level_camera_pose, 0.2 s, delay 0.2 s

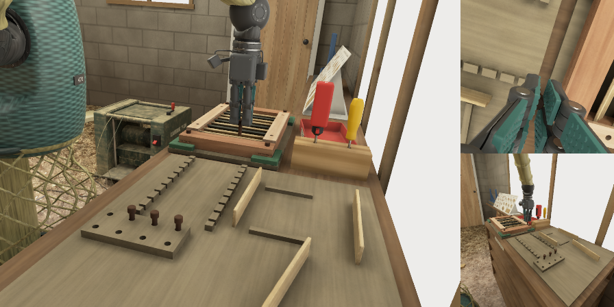R 41 207 774, 1 100 1, 26 -1 96, 7. Base. Camera 344, 3 36 93, 100 -7 0
R510552443501600501526499596007 B500500500

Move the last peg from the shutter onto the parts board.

R491554420500600500527500596000
